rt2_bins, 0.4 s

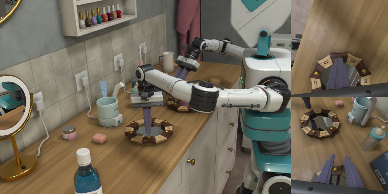R 470 -130 133, 45 46 -77, 71 -70 0, 29. L 536 221 73, 0 0 -100, 96 27 0, 0. Base. Camera 276 1338 715, 21 -90 -39, -98 -21 -5

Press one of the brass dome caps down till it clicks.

0 128 128 128 128 128 128 198 128 128 104 128 128 128 255 128 128 128
